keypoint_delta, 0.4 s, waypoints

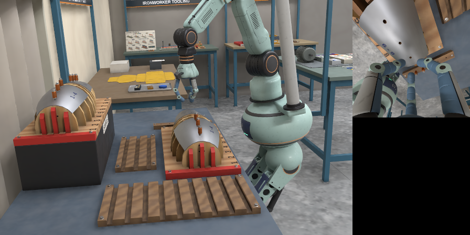R 32 354 1499, 0 100 1, -56 -1 83, 30, tips 0 -23 146, 20 11 147, -20 12 146. Base. Camera 517, -1 28 96, 100 5 0

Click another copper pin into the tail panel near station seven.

R491549603503500496503501496t500499500i500500500m500500500 B500500500
